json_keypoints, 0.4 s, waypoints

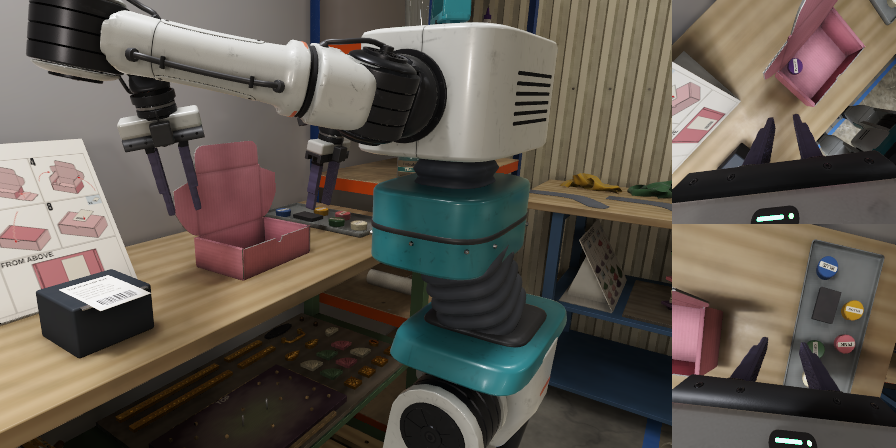R 511 -243 82, 20 1 -98, 6 -100 0, 59. L 465 209 161, 1 -24 -97, -60 -78 18, 34. Base. Camera -267 742 361, 57 -78 -26, -80 -59 1
{"right": {"points": [486.6, -244.2, 200.0, 508.9, -203.1, 82.6, 513.3, -281.9, 82.4]}, "left": {"points": [462.9, 237.7, 277.8, 448.4, 187.9, 166.3, 481.0, 230.0, 156.4]}, "base": [0.0, 0.0, 0.000]}

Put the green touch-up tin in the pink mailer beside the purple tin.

{"right": {"points": [482.9, -319.1, 188.7, 507.0, -279.4, 71.2, 507.7, -358.3, 71.2]}, "left": {"points": [462.6, 237.3, 278.2, 448.1, 187.7, 166.5, 480.8, 229.8, 156.7]}}
